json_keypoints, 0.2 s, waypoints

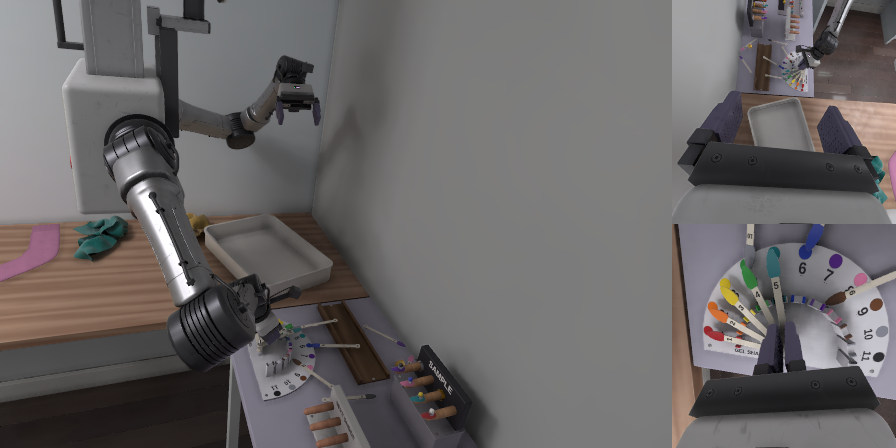R 314 -281 853, 43 13 -89, 30 -96 0, 7. L 453 83 1306, -4 -80 -60, -100 8 -4, 94. Base. Camera 49 -1103 1614, 39 81 -45, 92 -36 14
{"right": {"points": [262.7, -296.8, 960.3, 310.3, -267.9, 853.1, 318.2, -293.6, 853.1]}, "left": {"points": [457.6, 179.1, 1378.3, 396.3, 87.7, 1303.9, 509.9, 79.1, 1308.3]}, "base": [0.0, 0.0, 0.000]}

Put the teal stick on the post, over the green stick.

{"right": {"points": [262.7, -296.8, 955.3, 311.3, -271.2, 848.1, 317.2, -290.3, 848.1]}, "left": {"points": [457.7, 179.1, 1378.3, 396.4, 87.7, 1303.9, 510.0, 79.1, 1308.3]}}
